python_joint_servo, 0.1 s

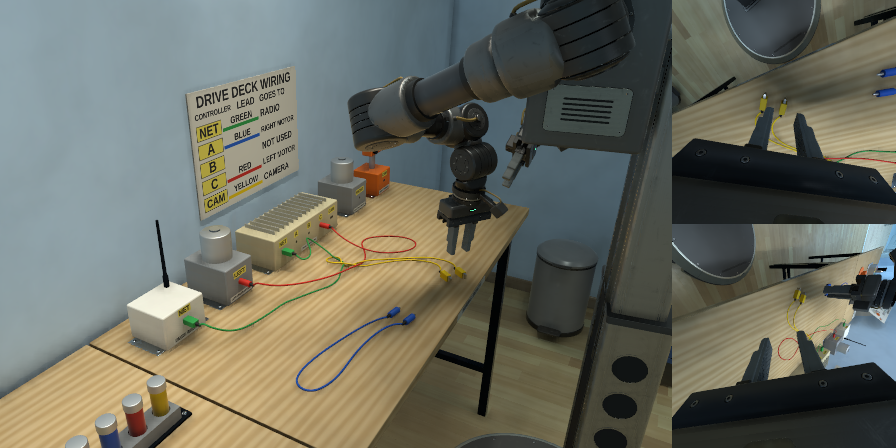R joints 24 91 -108 132 13 1 94, 173 -323 176, 29 66 -69, 0 73 69, 36. L joints 63 -14 -115 107 -80 -36 170, 243 -46 101, 7 -7 -100, 70 72 0, 30. Torso joints 932. Base. Camera 92 1101 681, 33 -84 -42, -93 -36 0
right.servo_j([0.416, 1.581, -1.893, 2.300, 0.227, 0.023, 1.636])
right.gripper.move(0.036)
left.servo_j([1.100, -0.246, -2.007, 1.871, -1.398, -0.621, 2.965])
left.gripper.move(0.030)
torso.move(0.932)
base.move(0.000, 0.000, 0.000)

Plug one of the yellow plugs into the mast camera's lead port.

right.servo_j([0.413, 1.583, -1.895, 2.300, 0.231, 0.032, 1.641])
left.servo_j([1.040, -0.314, -2.027, 1.726, -1.342, -0.638, 2.846])
